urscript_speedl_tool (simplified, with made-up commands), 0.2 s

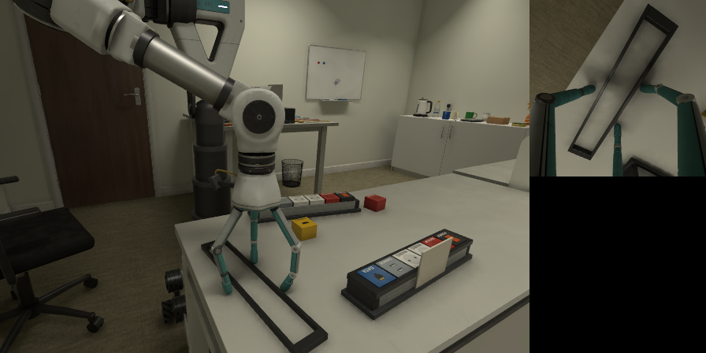R -9 325 430, 1 100 0, 82 0 57, 97, tips 0 -55 199, 48 27 200, -48 27 199. Camera 337, 1 29 96, 100 -2 0

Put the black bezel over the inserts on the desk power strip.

speedl(in_tool([0.000, 0.000, 0.000, 0.00, 0.00, 0.00]), a=5)
rq_move(131)
set_thumb([0.000, 0.044, 0.000])
set_index([-0.039, -0.021, 0.000])
set_middle([0.039, -0.021, 0.000])
